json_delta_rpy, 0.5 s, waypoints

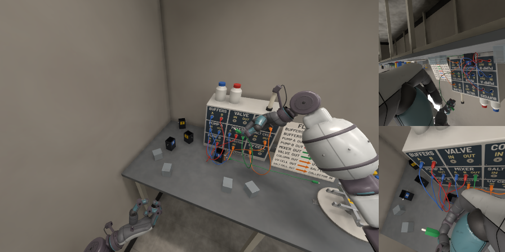R 613 -270 1144, -24 81 -53, 76 -18 -63, 0, tips 25 48 133, 28 64 136, 9 54 88. L 464 134 936, 56 -42 71, -1 86 51, 7, tips 24 -39 133, 26 -77 135, 9 -54 93. Base. Camera 152 -6 1536, 81 -6 -58, -7 -100 0

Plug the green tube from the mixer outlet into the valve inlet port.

{"right": {"position": {"x": 38.6, "y": -22.7, "z": 0.0}, "rotation": {"roll": 3.2, "pitch": 8.2, "yaw": -18.7}, "thumb": {"thumb_x": -0.5, "thumb_y": 3.7, "thumb_z": -1.7}, "index": {"index_x": 0.6, "index_y": -4.4, "index_z": -2.6}, "middle": {"middle_x": 0.0, "middle_y": 0.0, "middle_z": -0.2}}, "left": {"position": {"x": -0.2, "y": -0.7, "z": 0.2}, "rotation": {"roll": 0.7, "pitch": -0.3, "yaw": -0.3}, "thumb": {"thumb_x": 0.2, "thumb_y": 0.8, "thumb_z": 0.0}, "index": {"index_x": 0.0, "index_y": -0.8, "index_z": -0.2}, "middle": {"middle_x": 0.0, "middle_y": 0.0, "middle_z": 0.1}}, "base": {"forward": -0.2, "left": 0.1, "turn_left": 0.0}}
